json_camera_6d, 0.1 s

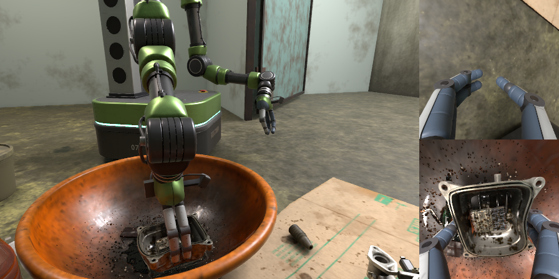R -75 203 529, 6 97 23, 35 20 -92, 99, tips 0 -56 145, 12 59 147, -12 61 146. L 245 -38 1059, 12 99 -9, -56 -1 -83, 24, tips 0 21 146, 12 -20 146, -12 -20 146. Camera 388, -1 -96 -29
{"right": {"position": [-0.075, 0.203, 0.529], "rotation": [0.935, -0.137, 0.328, 0.350, 0.198, -0.916], "gripper": 0.099, "thumb": [0.000, -0.056, 0.145], "index": [0.012, 0.059, 0.147], "middle": [-0.012, 0.061, 0.146]}, "left": {"position": [0.245, -0.038, 1.059], "rotation": [0.821, -0.154, -0.549, -0.557, -0.010, -0.830], "gripper": 0.024, "thumb": [0.000, 0.021, 0.146], "index": [0.012, -0.020, 0.146], "middle": [-0.012, -0.020, 0.146]}}

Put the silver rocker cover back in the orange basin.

{"right": {"position": [-0.075, 0.205, 0.529], "rotation": [0.935, -0.137, 0.328, 0.350, 0.197, -0.916], "gripper": 0.098, "thumb": [0.000, -0.057, 0.145], "index": [0.012, 0.060, 0.147], "middle": [-0.012, 0.062, 0.146]}, "left": {"position": [0.245, -0.038, 1.059], "rotation": [0.821, -0.154, -0.549, -0.557, -0.010, -0.830], "gripper": 0.024, "thumb": [0.000, 0.021, 0.146], "index": [0.012, -0.020, 0.146], "middle": [-0.012, -0.019, 0.146]}}
